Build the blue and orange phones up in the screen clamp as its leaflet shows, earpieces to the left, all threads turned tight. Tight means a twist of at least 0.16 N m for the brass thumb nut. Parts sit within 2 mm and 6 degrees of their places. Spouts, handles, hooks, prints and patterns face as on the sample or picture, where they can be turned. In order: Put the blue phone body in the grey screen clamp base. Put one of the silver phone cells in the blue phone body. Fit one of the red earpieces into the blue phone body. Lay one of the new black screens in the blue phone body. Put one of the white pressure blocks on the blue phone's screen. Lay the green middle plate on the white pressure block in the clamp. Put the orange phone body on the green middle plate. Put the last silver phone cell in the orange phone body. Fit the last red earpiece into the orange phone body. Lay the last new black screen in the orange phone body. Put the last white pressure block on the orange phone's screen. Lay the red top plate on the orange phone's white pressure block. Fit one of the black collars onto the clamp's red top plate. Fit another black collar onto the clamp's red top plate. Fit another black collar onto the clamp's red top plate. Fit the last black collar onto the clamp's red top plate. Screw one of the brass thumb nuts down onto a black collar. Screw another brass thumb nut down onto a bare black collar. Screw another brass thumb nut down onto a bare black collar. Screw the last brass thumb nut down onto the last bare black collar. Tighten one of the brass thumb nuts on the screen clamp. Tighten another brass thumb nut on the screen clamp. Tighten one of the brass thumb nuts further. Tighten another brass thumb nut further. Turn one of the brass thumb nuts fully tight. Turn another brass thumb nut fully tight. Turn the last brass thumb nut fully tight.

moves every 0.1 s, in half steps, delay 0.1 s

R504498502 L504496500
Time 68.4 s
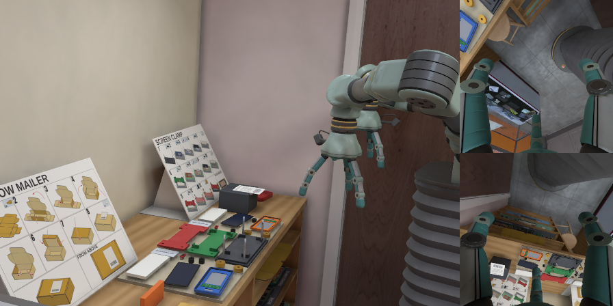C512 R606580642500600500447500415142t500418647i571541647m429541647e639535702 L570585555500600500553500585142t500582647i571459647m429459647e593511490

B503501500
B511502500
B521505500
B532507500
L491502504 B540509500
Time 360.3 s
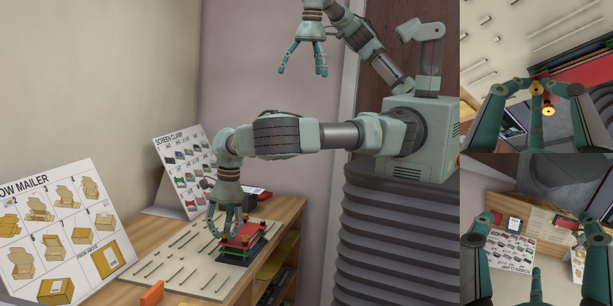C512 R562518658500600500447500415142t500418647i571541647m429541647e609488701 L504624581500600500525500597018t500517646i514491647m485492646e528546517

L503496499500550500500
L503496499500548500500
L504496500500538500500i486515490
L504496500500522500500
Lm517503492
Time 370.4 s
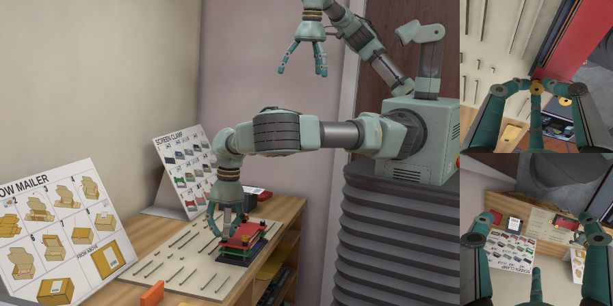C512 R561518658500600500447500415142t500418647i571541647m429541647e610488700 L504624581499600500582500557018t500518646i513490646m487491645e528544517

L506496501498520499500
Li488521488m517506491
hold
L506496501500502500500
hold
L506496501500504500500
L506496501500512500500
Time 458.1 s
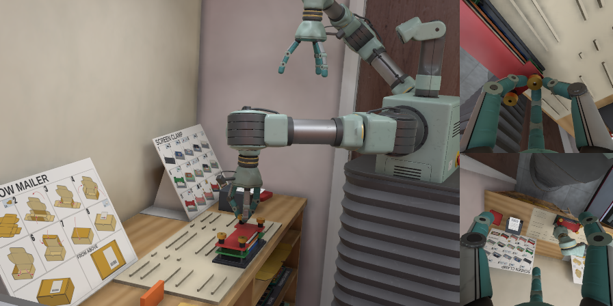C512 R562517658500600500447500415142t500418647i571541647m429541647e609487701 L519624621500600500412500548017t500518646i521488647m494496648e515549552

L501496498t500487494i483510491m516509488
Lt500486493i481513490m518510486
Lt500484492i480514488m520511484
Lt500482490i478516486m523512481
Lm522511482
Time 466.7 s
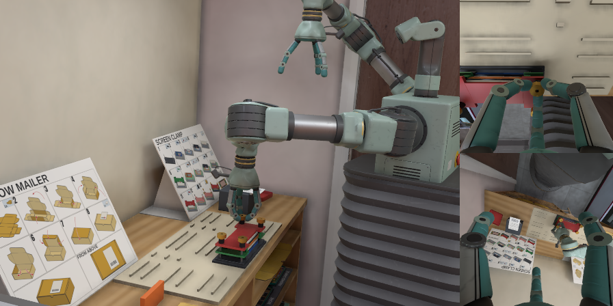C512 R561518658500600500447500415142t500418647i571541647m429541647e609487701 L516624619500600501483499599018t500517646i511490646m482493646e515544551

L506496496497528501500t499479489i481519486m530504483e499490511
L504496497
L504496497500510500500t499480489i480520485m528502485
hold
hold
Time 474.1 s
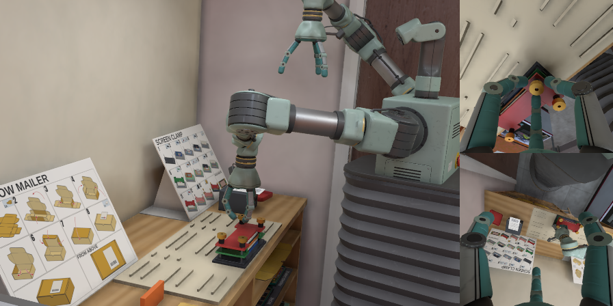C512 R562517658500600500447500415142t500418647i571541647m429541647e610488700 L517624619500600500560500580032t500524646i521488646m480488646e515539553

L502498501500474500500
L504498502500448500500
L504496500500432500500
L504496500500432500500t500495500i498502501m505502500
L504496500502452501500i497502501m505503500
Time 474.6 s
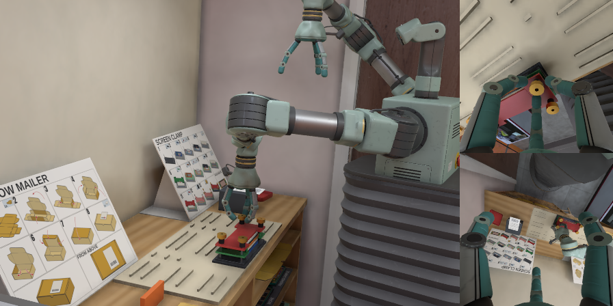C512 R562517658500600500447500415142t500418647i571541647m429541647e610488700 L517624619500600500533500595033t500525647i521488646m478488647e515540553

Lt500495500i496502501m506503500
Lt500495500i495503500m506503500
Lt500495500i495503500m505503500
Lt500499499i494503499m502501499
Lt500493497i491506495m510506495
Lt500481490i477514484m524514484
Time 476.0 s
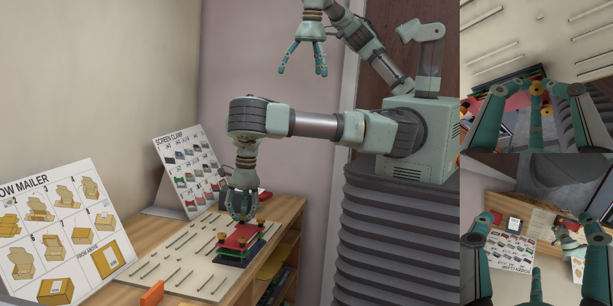C512 R562517658500600500447500415142t500418647i571541647m429541647e610488700 L517624619500600500518500598016t500517646i513490646m487492646e515542552

L504494500499526502500
L504496500499546502500
L507496499498562499500i470525472m535521469
L507494499498570499500
L508494497498572499500i474528473m538518469
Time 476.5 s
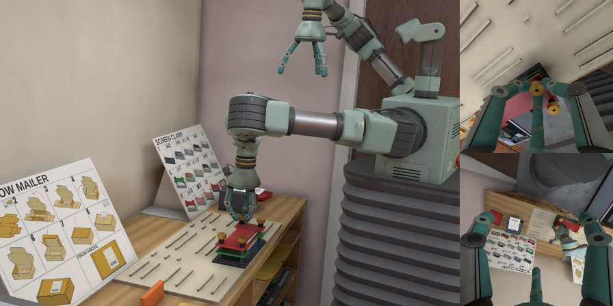C512 R561518658501600500447500415142t500418647i571541647m429541647e610488700 L516624619500600500546500589017t500517646i509487645m484495646e515540552

L505494498499572502500i476531473m537515470
L498492504502572501500t500477487i483527481m523509483
L491492509501560503500t500497499i505500503m500497501
L489498513502546501500t500510503i520491509m487489506
L489500513502526501500t500513503i525491510m483487507
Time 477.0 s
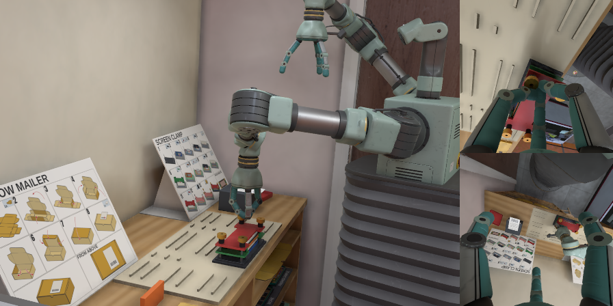C512 R562517657500600500447500415142t500418647i571541647m429541647e610488700 L519623617500600499582500557002t500512644i494494636m494505640e516538553

L491500509502512501500t500514502i528493510m485488505
Lt500507501i533494512m492492503
L497498510t500502500i538493513m498493501
Lt500499500i542492513
Li546491513
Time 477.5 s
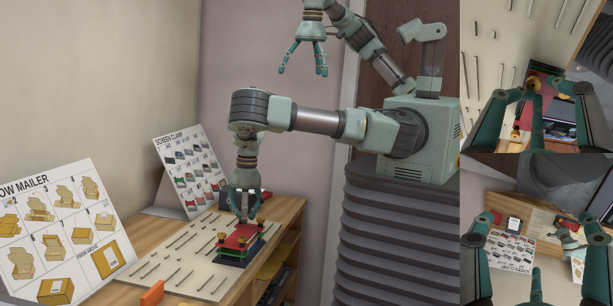C512 R562517657500600500447500415142t500418647i571541647m429541647e609488700 L518623617500600499588500547025t500526647i498488637m478489647e515537553

Li550491512
Li553491512
Li555492511
Li558492509
Li560493508
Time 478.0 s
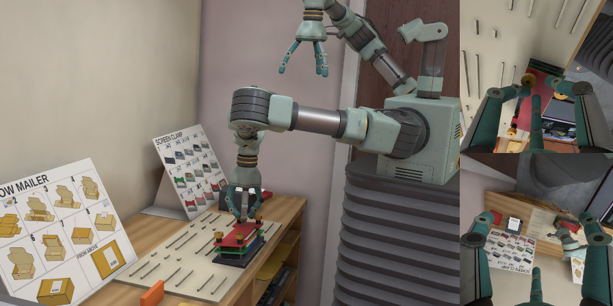C512 R562517657500600500447500415142t500418647i571541647m429541647e609488700 L518622617500600499588501548029t500525647i505483640m479487647e516537553

Li560495507
Li559498506
Li558501505
Li557503503
L502510514501500498500i558504503
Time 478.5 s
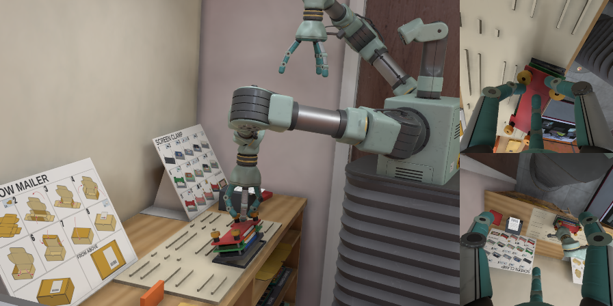C512 R562517657500600500447500415142t500418647i571541647m429541647e609488700 L517622617499600499587501549033t500524646i512478643m479487647e516536553

L505510512503492499500t500501500i559506502
L510510507503484499500i559507502
L513508504503478499500t500502501i559509502
L514508503501474498500i557511501
L515508501501472498500t500502501i552514499
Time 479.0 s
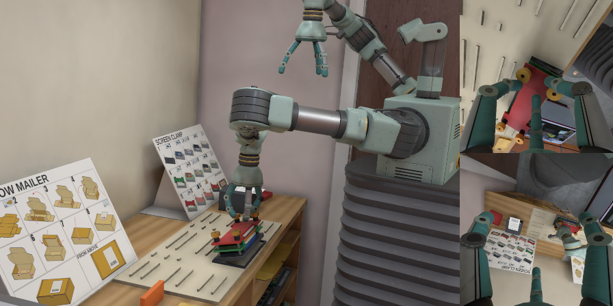C512 R562517658500600500447500415142t500418647i571541647m429541647e610488701 L519622616498600499579502561039t500525647i522476646m479487647e516537552

L513508500502472496500i548515498
L513508502502472496500t500501500i543515498
L510506503502474496500i536518496
L510498498501472498500t500499499i478506500
L510492494500474500500i462503500
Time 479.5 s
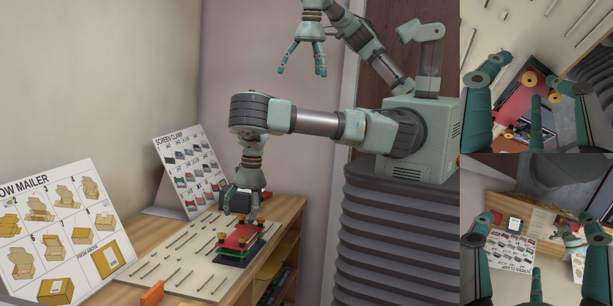C512 R561518659501600500446500416142t500418647i571541647m429541647e610488700 L520623616499600500563501578062t500526647i565490647m479487647e516539551

L511494492500474500500i464500500
L510494494500474500500i479499498
L511496496500472500500i485500498e499500502
L510494498500474500500i486502497
L510492498500476500500i486501497
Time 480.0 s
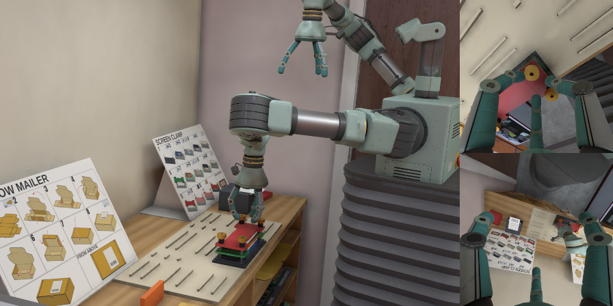C512 R561517657501600500447500415142t500418647i571541647m429541647e610487700 L522622614499600500545500589038t500525646i528488648m479487647e516540549

L509490500500480500500i489499497
L507488499500484500500i496498499
L504484500500490500500i503499501
L503482499
Li504500501
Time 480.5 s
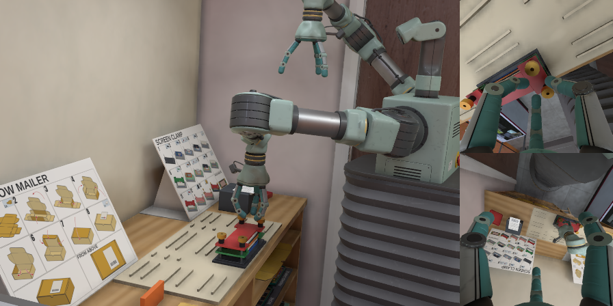C512 R562517658500600500447500415142t500418647i571541647m429541647e609487700 L523620614499600500533500594032t500525646i519488646m479487647e516539548

hold
L504494502
hold
hold
hold
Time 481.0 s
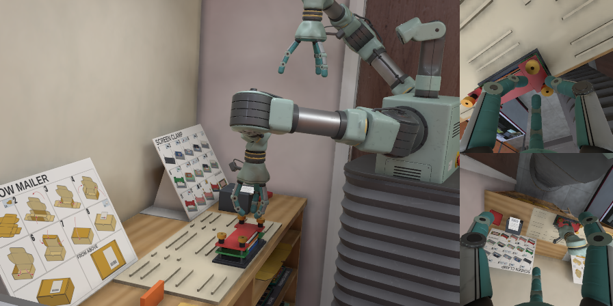C512 R562517658500600500447500415142t500418647i571541647m429541647e609487700 L523619614500600500533500594033t500525646i521488646m479487647e516538548

L509488500500492500500
L518480500500482500500
L536484500500460500500
L547500499500446500500
L543526499500454500500
L525540499500474500500
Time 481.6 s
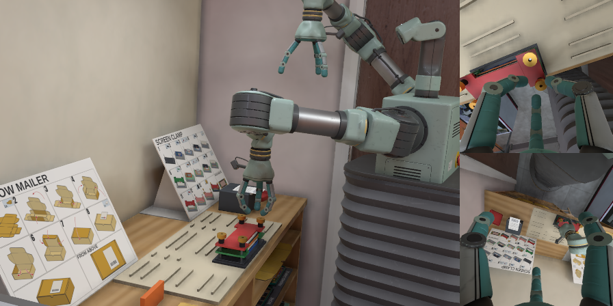C512 R562517658500600500447500415142t500418647i571541647m429541647e609487700 L526617614500600500517500598033t500525646i521488646m479487647e516538548

L511538501
L504522500t500497500i497502500m504502500
L502508501t500489500i490506500m510506500
Lt500489500
Lt500496499i494503498m506504498
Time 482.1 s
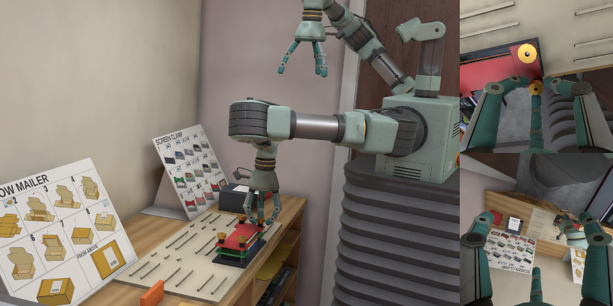C512 R561518658500600500447500415142t500418647i571541647m429541647e609487700 L530624614500600500501500600026t500521646i518489647m482489647e516543549

Lt500487492i482511488m519511488
Lt500476484i469518475m531518475
Lt500471480i464521468m536520468
Lt500471480i463521467m536519468
hold
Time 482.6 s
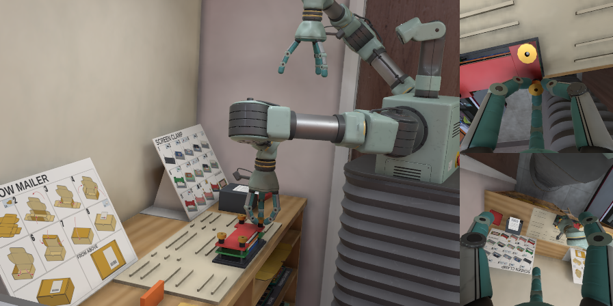C512 R562518658500600500447500415142t500418647i571541647m429541647e609487700 L531624614500600500501500600016t500516645i515492646m486493645e515544549

Lt500472481
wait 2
L501494498500508500500
L501494498500520500500
L501494498500536500500
L501494498500546500500i464522467m537517468
L503494499500544500500
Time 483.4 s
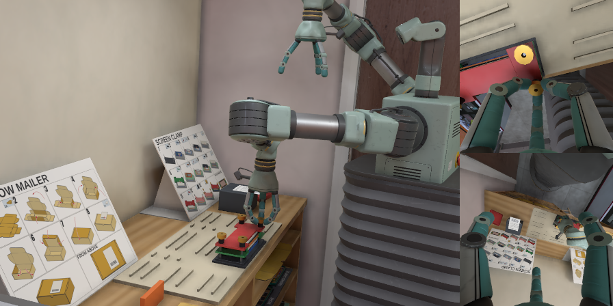C512 R562517658500600500447500415142t500418647i571541647m429541647e609487700 L530624614500600500512500599016t500516645i514490646m485495645e516543549

L503494499499534502500i467525468m539514468
L503494499499520502500
Li469527468m541510468
hold
L503494499500502500500i470529468m542509468
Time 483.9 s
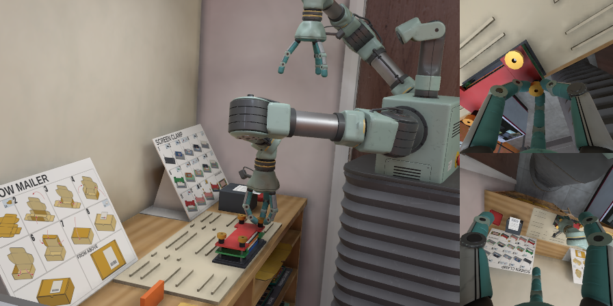C512 R562518658500600500447500415142t500418647i571541647m429541647e609487700 L530624614500600500534501594016t500516644i511488645m483498645e515542550

hold
Li470530467m542508468
hold
L503494499500506500500t499473482i470531466m543507468
L504494497500510500500
L504494497500514500500t499473482i470532466m543506468
L504494497500514500500
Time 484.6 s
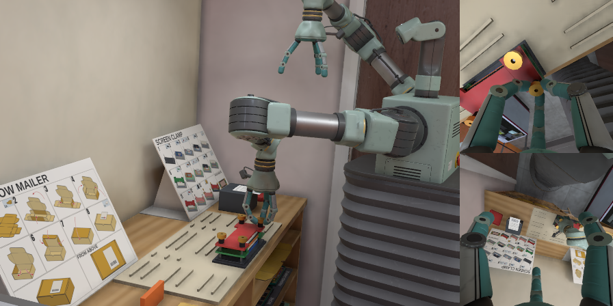C512 R562517658500600500447500415142t500418647i571541647m429541647e609487700 L530624614500600500538500593016t500516645i511488645m483498645e516542550

L504494497500512500500t499472482i471533466m544504468
hold
Lt499473482i472534466m544503468
Lt499473482i473534466m544502468
Lt499473482i473535466
Lt499473482m545501468
L503494499499506502500t498473482
L503494499499510502500t498473482i473536465m545500468
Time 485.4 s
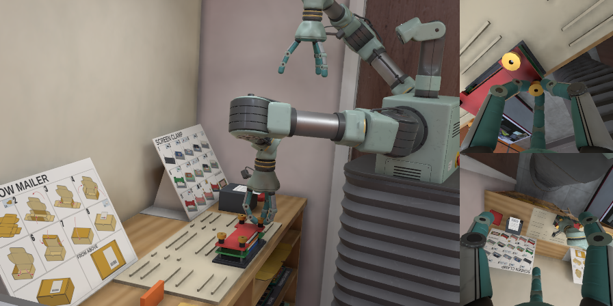C512 R562517658500600500447500415142t500418647i571541647m429541647e609487700 L530624614500600500542500591016t500516645i512488645m484498645e516541549

L500494500499514502500t498473482
L500494500500514500500t498473482i474537465m546499468
Lt498473482
Lt498473482i475538465m546498468
Lt498472482
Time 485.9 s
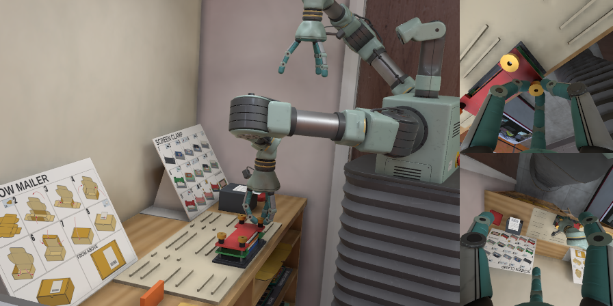C512 R562517658500600500447500415142t500418647i571541647m429541647e609487700 L530624614500600500547500588017t500516645i511488645m483498645e516541550

Lt498472482i475539464
Lt498472481
Lt498472481
L503494499499508502500t498472481
L503494499499510502500t498472482
L500494500500512500500t498472482
L500494500500512500500t498472482
Lt498472482
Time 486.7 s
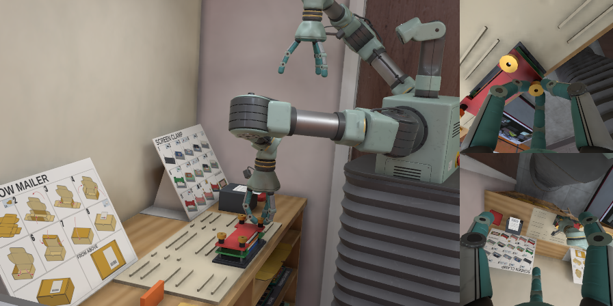C512 R562518658500600500447500415142t500418647i571541647m429541647e609487700 L530624614500600500550500587017t500516645i511488645m483499645e516541550

Lt498472482
Lt497472482
Lt497472482
Lt497472481m546498467
Lt498478487i474532470m540504472
Lt499492496i490513493m513503494
L502492501t500501500i501500500m499500500
Lt500502500i502499500m499498500
L503490499500504500500t500502500i504499500m499497500e501490503
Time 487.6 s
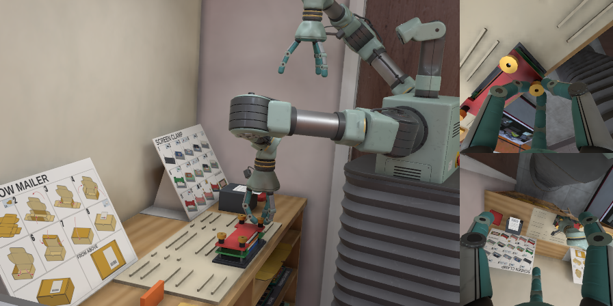C512 R562517658500600500447500415142t500418647i571541647m429541647e609487700 L530624614500600500552500585019t500517645i510487645m482501645e516540550

L502480501t500503500i504499500m498497500e501484498
L496470503500500500500m499497500e502480496
L477460511500490500500e503478504
L453460517500480500500i503500500m499496500
L437480522500474500500t500501501i505501501m499494501
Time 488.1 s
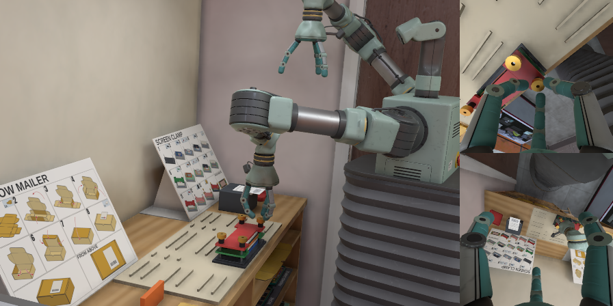C512 R562517658500600500447500415142t500418647i571541647m429541647e609487700 L528619615500600500552500585027t500522645i515485645m479496646e516537550

L436504524499474502500t500502501i505502501m499494501
L455528518499482502500t500502501m500495501
L479536510i502501500
L497530501t500501500m500498500
L503518499t500501500i501500500
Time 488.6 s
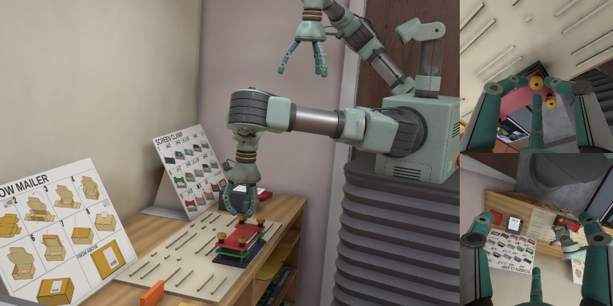C512 R561518658500600500447500415142t500418647i571541647m429541647e609487700 L516621619500600500538500593032t500524646i520487646m478489647e515538553

Lm500499500
hold
hold
Lt500492500i494504500m507504500
Lt500488500i491506500m510506500
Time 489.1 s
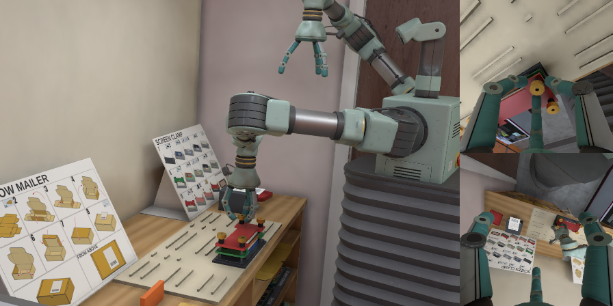C512 R562517658500600500447500415142t500418647i571541647m429541647e609487700 L516624619499600500538500593033t500524646i521487646m479488647e515540553

Lt500494500i495503500m505503500
Lt500493496i491505495m510505494
Lt500481488i478513483m524514482
Lt500471480i467520471m534520470
Lt500470479i466519470m535520469
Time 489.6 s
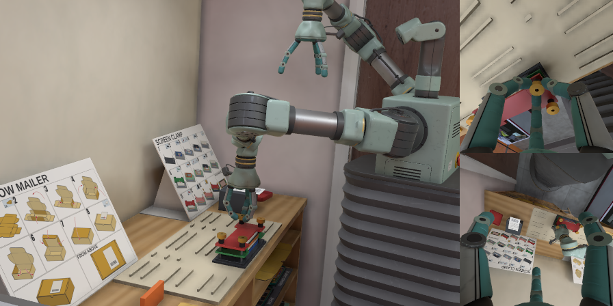C512 R562518658500600500447500415142t500418647i571541647m429541647e609487700 L516624619500600500538500593018t500518646i514492645m485492645e515540553

Lt500471480i467518472
hold
Lt500472481i466517472m534521469
Lm534522469
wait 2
L504494500500514500500
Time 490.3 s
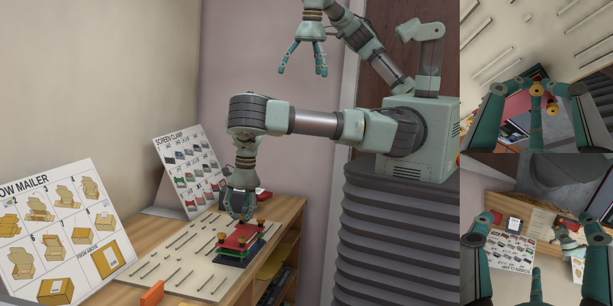C512 R562517658500600500447500415142t500418647i571541647m429541647e609487700 L516624619500600500538500593017t500517645i514493644m486491645e515540553

L505494498500530500500
L505494498500542500500
L505494498500542500500
L505494498500530500500i466516472m533522469
hold
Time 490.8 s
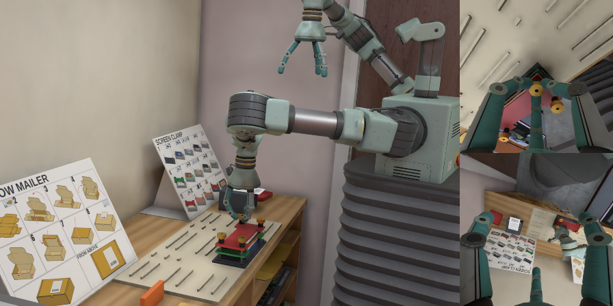C512 R561518658500600500447500415142t500418647i571541647m429541647e609487700 L516624619500600500556500583017t500517645i514493644m486491645e515539553

hold
hold
L505494498500512500500
L505494498500524500500
L505494498500532500500
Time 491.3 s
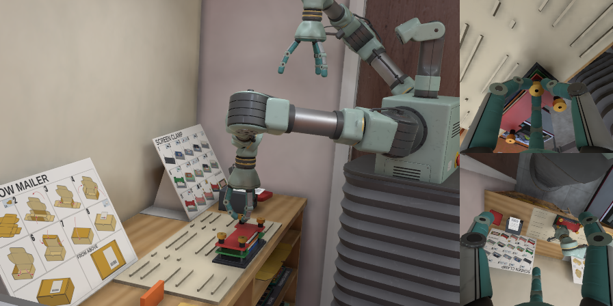C512 R561518658500600500447500415142t500418647i571541647m429541647e609487700 L516624619500600500563500578017t500517645i514493644m485492645e515539553

L506494496500530500500
L504494496500522500500
hold
hold
Li465515472m534522469
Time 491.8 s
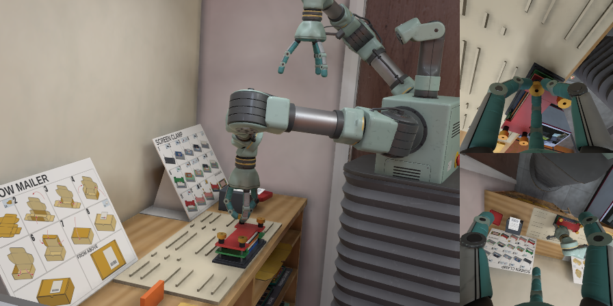C512 R562518658500600500447500415142t500418647i571541647m429541647e609487700 L516624619500600500577500564017t500517645i514493644m486492645e515538553

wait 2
L504494497497508501500
L504494497497516501500
L504494496500524500500
L504494496500524500500
L504494496500516500500
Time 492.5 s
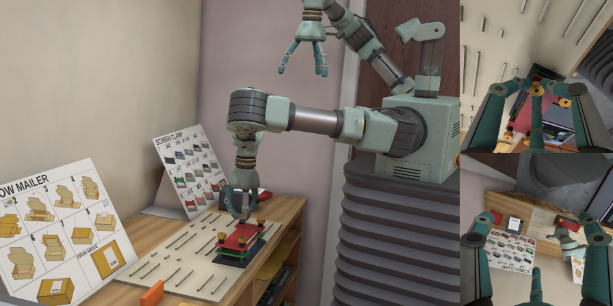C512 R562518658500600500447500415142t500418647i571541647m429541647e609487700 L517624619500600500582501558017t500517645i513492644m485492645e515538554

hold
L504494496500502500500
hold
hold
L504494496500508500500
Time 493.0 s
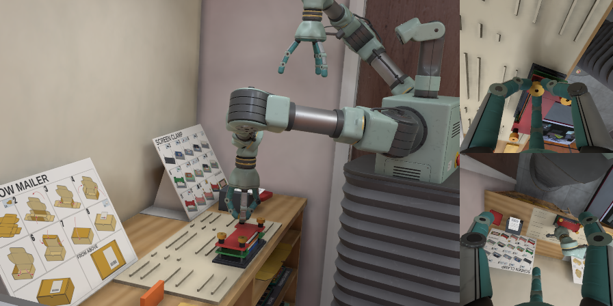C512 R562518658500600500447500415142t500418647i571541647m429541647e609487700 L517624619499600500586500551017t500517645i513492644m485492645e515537554

L504494496500518500500
L504494496500524500500
L504494496498524499500
hold
hold
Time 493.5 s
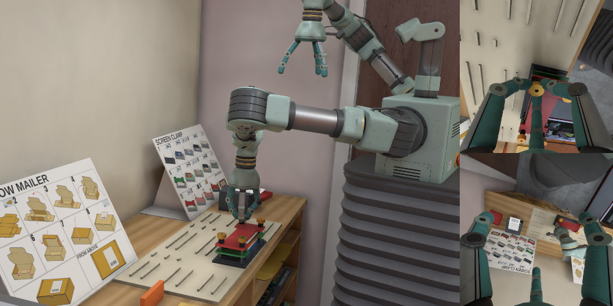C512 R562518658500600500447500415142t500418647i571541647m429541647e609487700 L517624619500600500592500539017t500517645i513492644m485492645e515537554

L503494495500502500500
hold
hold
L504494496499512502500
L503494495499524502500
